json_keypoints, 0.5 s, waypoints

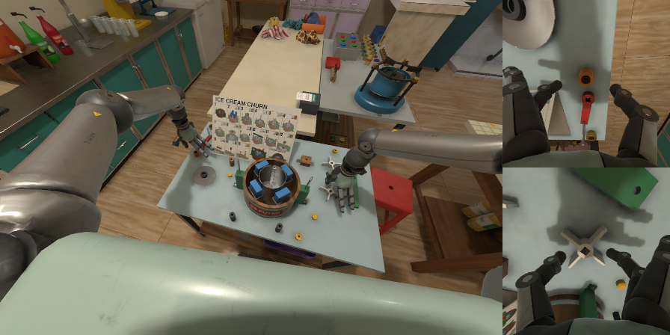R 520 -307 45, -3 -2 -100, -91 -41 3, 63, tips 0 -41 145, 23 102 129, 0 39 146, -23 102 129. L 652 392 63, -2 -4 -100, 26 96 -4, 75, tips 0 47 145, 23 -96 134, 0 -46 147, -23 -102 129. Base. Camera 127 10 735, 55 8 -83, 14 -99 0
{"right": {"points": [523.4, -304.8, 165.4, 557.8, -289.6, 44.1, 482.3, -323.8, 46.8], "thumb": [0.0, -41.5, 144.7], "index": [23.0, 102.4, 129.3], "middle": [0.0, 39.1, 146.1], "ring": [-23.0, 102.4, 129.4]}, "left": {"points": [654.4, 397.0, 183.2, 664.8, 438.3, 61.3, 639.8, 346.5, 65.3], "thumb": [0.0, 47.3, 145.0], "index": [23.0, -96.4, 134.5], "middle": [0.0, -45.7, 146.6], "ring": [-23.0, -102.3, 128.8]}, "base": [0.0, 0.0, 0.000]}

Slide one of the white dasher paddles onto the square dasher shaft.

{"right": {"points": [523.5, -304.8, 147.7, 539.3, -298.1, 27.0, 500.7, -315.5, 28.5], "thumb": [0.0, -19.9, 144.8], "index": [23.0, 102.6, 129.6], "middle": [0.0, 17.8, 146.2], "ring": [-23.0, 101.5, 130.0]}, "left": {"points": [654.5, 396.8, 183.2, 664.9, 438.4, 61.3, 639.7, 345.8, 65.4], "thumb": [0.0, 48.3, 144.9], "index": [23.0, -100.8, 130.3], "middle": [0.0, -45.8, 146.5], "ring": [-23.0, -102.4, 128.7]}}
